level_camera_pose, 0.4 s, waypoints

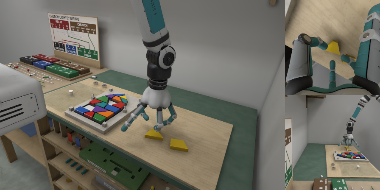R 60 377 534, -1 100 1, 73 1 -69, 50, tips 0 -33 134, 111 -36 131, 19 27 134, -19 27 134, -112 -36 129. Base. Camera 438, 2 44 90, 100 -5 0
R515594383499600501573501431050t500500500i500500500m500500500r500500500l500500500 B500500500

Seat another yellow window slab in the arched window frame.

R517600382500600501568501427051i503499497l500500501
